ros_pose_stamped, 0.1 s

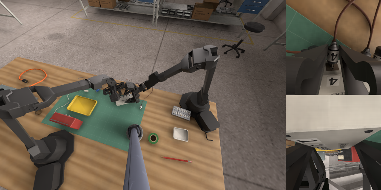R 248 5 36, 6 82 -57, -100 6 -1, 56. L 301 39 21, 0 -18 -98, 0 -98 18, 14. Camera -97 -20 649, 47 -15 -87, -31 -95 0
right_pose: {position: {x: 0.2479, y: 0.0049, z: 0.0362}, orientation: {x: -0.609, y: 0.642, z: 0.315, w: 0.343}}
right_gripper: {position: 0.0556}
left_pose: {position: {x: 0.3006, y: 0.0394, z: 0.0214}, orientation: {x: 0.996, y: 0.002, z: -0.001, w: 0.088}}
left_gripper: {position: 0.0138}

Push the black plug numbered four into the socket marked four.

right_pose: {position: {x: 0.2478, y: 0.0050, z: 0.0362}, orientation: {x: -0.609, y: 0.642, z: 0.315, w: 0.343}}
right_gripper: {position: 0.0454}
left_pose: {position: {x: 0.2993, y: 0.0393, z: 0.0214}, orientation: {x: 0.996, y: 0.001, z: -0.001, w: 0.087}}
left_gripper: {position: 0.0038}
